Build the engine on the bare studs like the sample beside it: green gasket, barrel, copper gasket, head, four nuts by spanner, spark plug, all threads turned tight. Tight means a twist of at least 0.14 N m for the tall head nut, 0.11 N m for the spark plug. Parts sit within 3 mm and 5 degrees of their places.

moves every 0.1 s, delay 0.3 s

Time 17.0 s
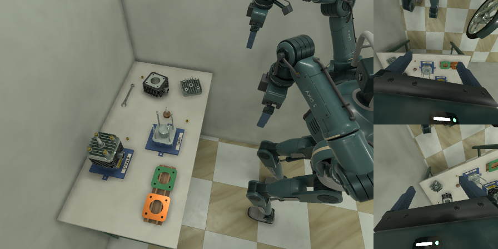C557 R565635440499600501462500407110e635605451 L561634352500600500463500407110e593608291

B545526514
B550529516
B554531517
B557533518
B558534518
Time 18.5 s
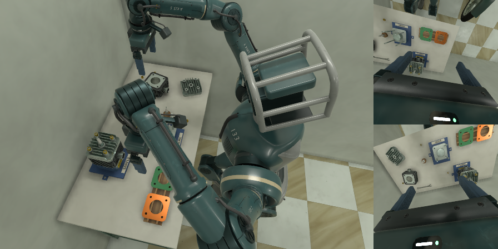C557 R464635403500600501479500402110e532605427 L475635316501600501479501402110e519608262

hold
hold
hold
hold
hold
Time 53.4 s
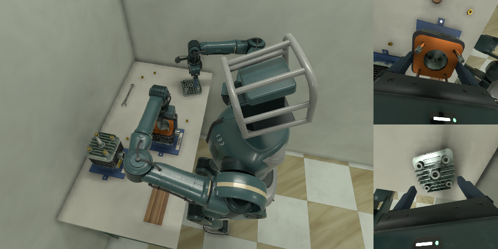C557 R511734480500600500478500598102e586677481 L476717392500600500598500479103e466658317

L500500500500500500500
hold
hold
hold
L500500500500500500510
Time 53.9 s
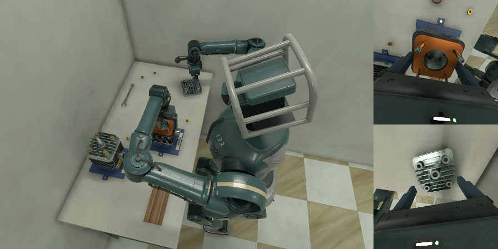C557 R510734480500600500478500598102e586678481 L476717392500600500598500479103e466658317

hold
hold
hold
hold
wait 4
R488503497 L499496500
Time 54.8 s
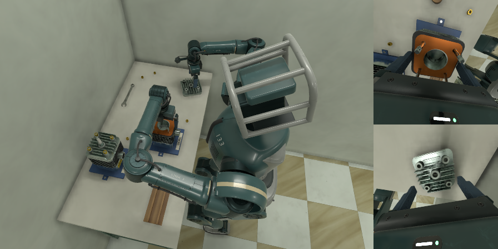C557 R510734480500600500478500598102e586677481 L476717392500600500598500479110e466658317

R476506495 L499490498500500501500
R474513495500501500500 L496481488
R479519496500501500500 L493473474
R489521498 L490473460
R496519499 L486478450
R500516500 L480481447
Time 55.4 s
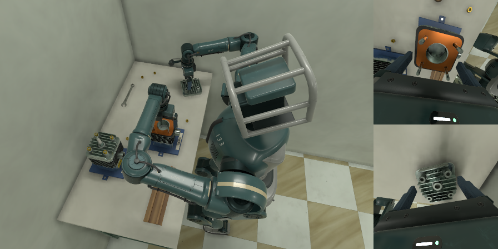C557 R501738478500600500478500598102e577673483 L475710388499600500598501479110e466656315

R500512500 L474481449
R500506500 L466481455
R500502500 L459481461
L455481466
L455482472
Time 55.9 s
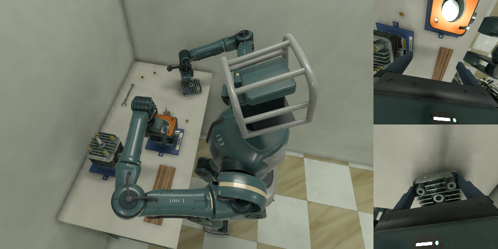C557 R500747478500600500479500598102e572670484 L464698361499600500598501479110e464651289

L458484477
L462487482
L468489486500500500500
L475491489
L486495494
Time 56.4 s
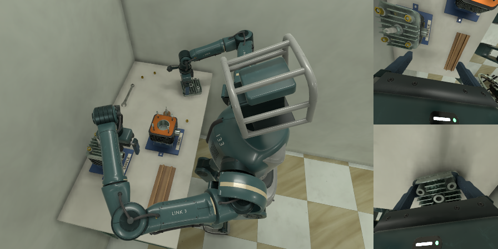C557 R500747478500600500479500598102e572670484 L441688345500600500598500479110e467650276

L495498498
hold
hold
R500500500500500500474
hold
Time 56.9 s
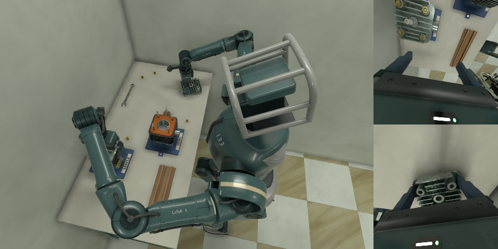C557 R500747478500600500478500598102e572670484 L431685341500600500598500479110e467649277

hold
hold
hold
hold
hold
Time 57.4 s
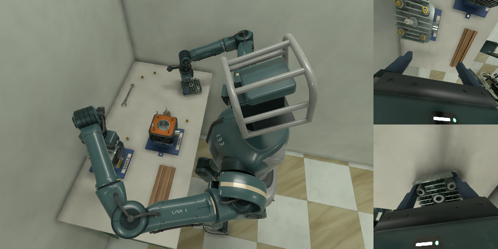C557 R500747478500600500478500598089e572670484 L432685341500600500598500479110e467649277

hold
R500491500
R500481498500499500500
R496469487501493499500
R492460473501486498500
R489457463501483497500
R488460457501481496500
R487463455501481497500
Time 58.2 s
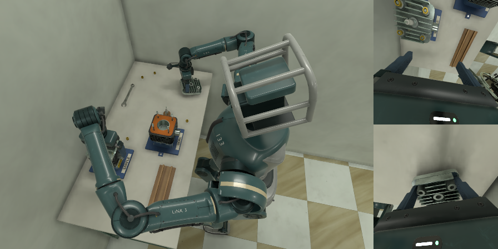C557 R499740475500600500474500597089e573670484 L432685341500600500598500479110e467649277

R487464454501481497500
R487465454502481497500
R486466453502481498500
R486467453502481498500
R486467453502481498500
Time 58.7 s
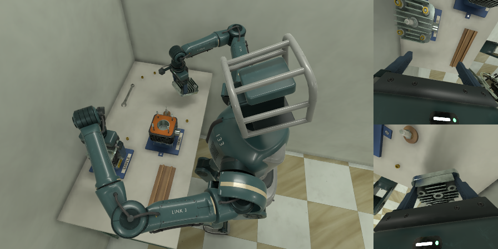C557 R493719452505600503443501582088e558662485 L431685341500600500598500479110e467649277

R486468452502482498500
R486470452502482498500
R485473452503481499500
R485476453503482499500
R487482456502484499500e466480465
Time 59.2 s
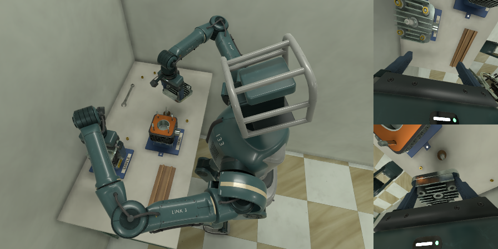C557 R486702426507599509417501556088e533648476 L431685341500600500598500479110e467649277

R488489460502486499500e471484467
R490497468502489499500e476491472
R492503475502492500500
R496503487501496500500
hold
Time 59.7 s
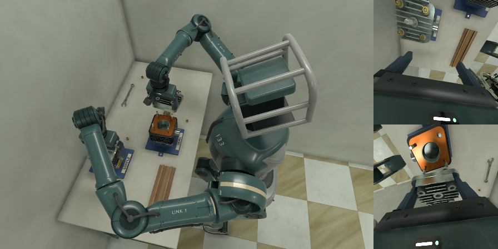C557 R478692401505599515404501526088e512637458 L431685341500600500598500479110e467649277

hold
R500498501501500500500
R500498500 L500500500
R499497495504500500500
R497496485507499499500
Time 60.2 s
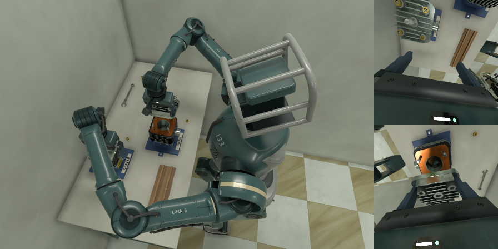C557 R476693394504599516402501519088e507636453 L432685341500600500598500479110e467649277

R496497478509499499500
R495500477509499499500
R496504482508499499500
R497508488506499499500
R499509494505499500500
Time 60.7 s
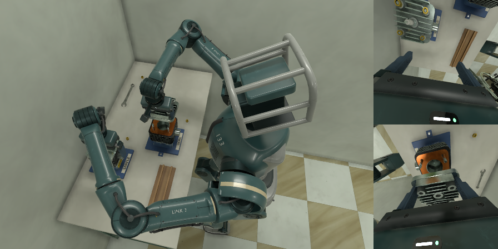C557 R475693388505597524402501518088e502634444 L431685341500600500598500479110e467649277

R500506498
R500503500
hold
hold
hold
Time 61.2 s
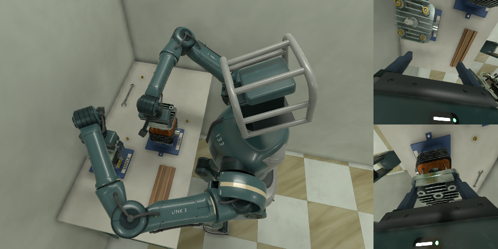C557 R474697382505594533401500516088e497635434 L431685341500600500598500479110e467649277

R501498500
R501499499
R501500499
R501502499
R500503500
R500504500
R500504500
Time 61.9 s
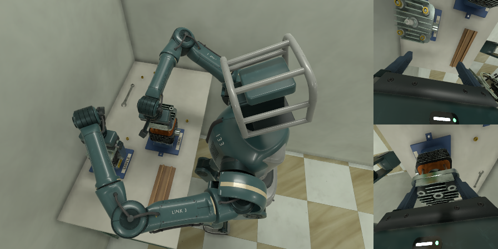C557 R474699382505594533401500516088e497635434 L431685341500600500598500479110e467649277

R500504499
R500502499
hold
R500498500501500500500
hold
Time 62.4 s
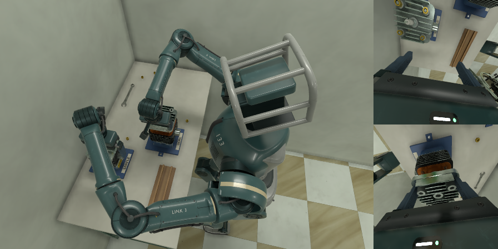C557 R474702382505594533401500516088e496637434 L431685341500600500598500479110e467649277

hold
R500510500
R500522500e495509498
R500522499e495508497
R500514499e497504497
R500506499
R500501499
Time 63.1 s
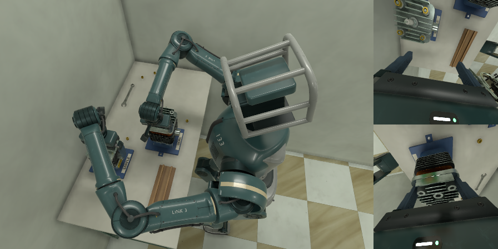C557 R474707382505594533401500516088e495639434 L431685341500600500598500479110e467649277

hold
hold
hold
R500500499
R500502499
R500498499
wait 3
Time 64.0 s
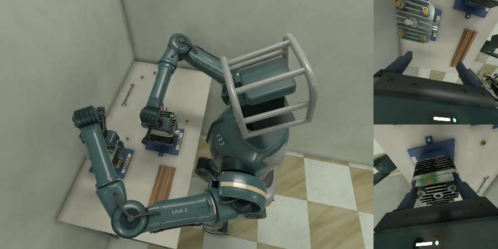C557 R474712382505594533401500516088e494641433 L432685341500600500598500479110e467649277

hold
hold
R500500499500500500512
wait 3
R500500501
hold
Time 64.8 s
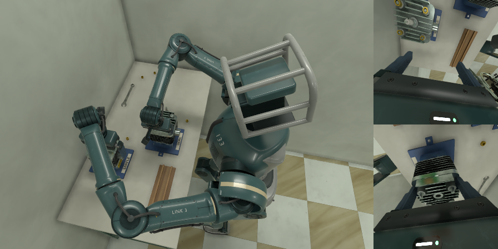C557 R474712382505594533401500516099e494641433 L432685341500600500598500479110e467649277

hold
R500497500
R500483500
R499468502499502500460
R490466510497513501460
R479473521495525501460
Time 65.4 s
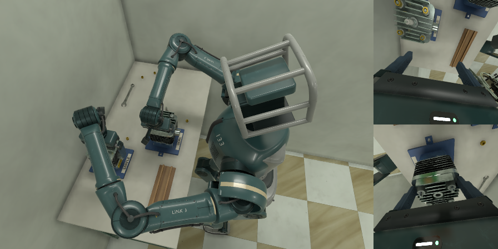C557 R474710382505594533401500516100e494641433 L431685341500600500598500479110e467649277

R469484530494531502460
R463496534494534504460
R462514528494535505460
R463530518495535505500e495517505
R467543506496535506500
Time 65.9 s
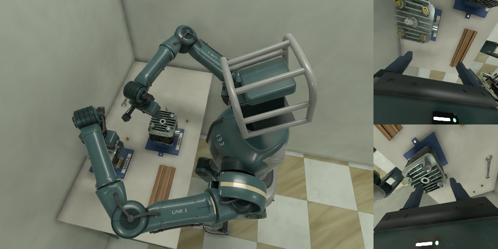C557 R463697392513597522415500553063e499637441 L431685341500600500598500479110e467649277

R473550496497535507500
R479551489498533508500
R483549486499531508500
R487545485499528507500
R490539487500524506500
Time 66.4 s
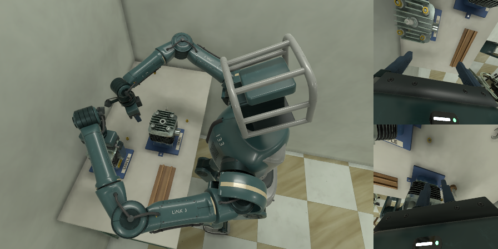C557 R445716398512599504467500594027e496647444 L431685341500600500598500479110e467649277

R492531490501520505500
R494524491500516504500
R497514494500509502500
R499505498500503501500
hold
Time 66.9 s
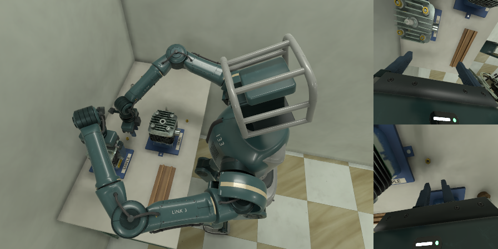C557 R439738391501600500514500599027e492657439 L431685341500600500598500479110e467649277

hold
R485505500500504500500
R472510499500508500500
R474517499500508500500
R482520500500507500500
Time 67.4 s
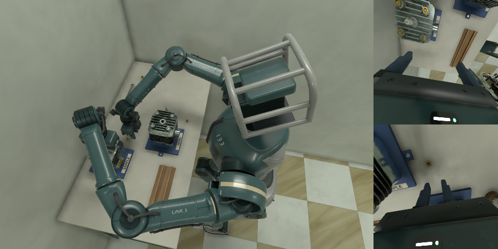C557 R438740390500600500520500598027e491659438 L432685341500600500598500479110e467649277

R491518500
R497513500
hold
hold
R500500500
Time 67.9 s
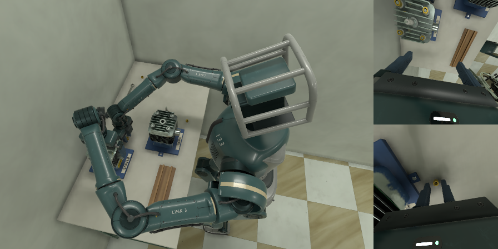C557 R428749390501600500531500595027e487668429 L431685341500600500598500479110e467649277

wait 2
R499501501
R499502501
R500504500
R500505500
R500505500
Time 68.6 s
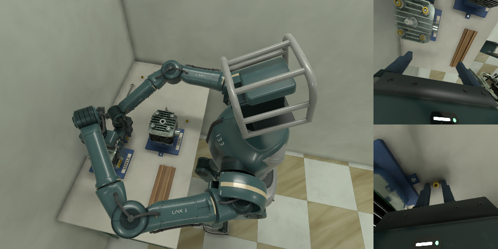C557 R427750390500600500531500595027e487669428 L432685341500600500598500479110e467649277

R500500500
hold
hold
hold
hold
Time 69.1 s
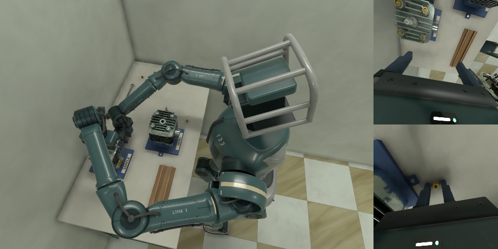C557 R427751390500600500531500595027e487670428 L432685341500600500598500479110e467649277

hold
R500500500500500500481
hold
hold
hold
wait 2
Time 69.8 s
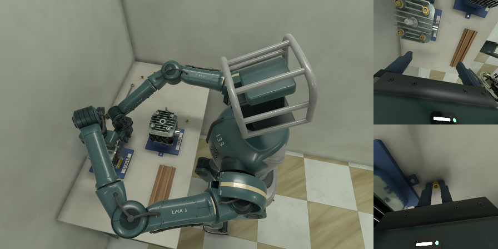C557 R427751390500600500531500595017e487670428 L431685341500600500598500479110e467649277

R499500500500500500495
R499500500500500500504
R500500500
hold
hold
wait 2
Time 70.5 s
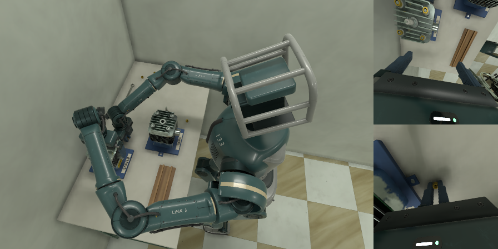C557 R427751390500600500531500595012e487670428 L432685341500600500598500479110e467649277

R500493500
R501486500500498500500
R502480501500485500500
R504477503500471500500
R507474505500462500500
R510473506500458499500
R511473507500457499500
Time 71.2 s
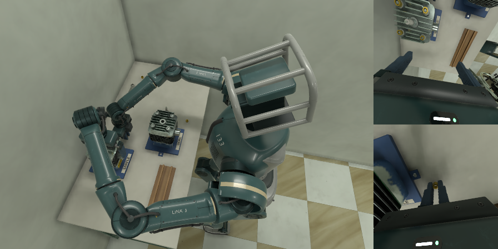C557 R428745390500600500515500599012e487667430 L431685341500600500598500479110e467649277

R512473507500456500500
R513472508500455500500
R513472508500456499500
R513474508500456499500
R514474508500456499500e511486514
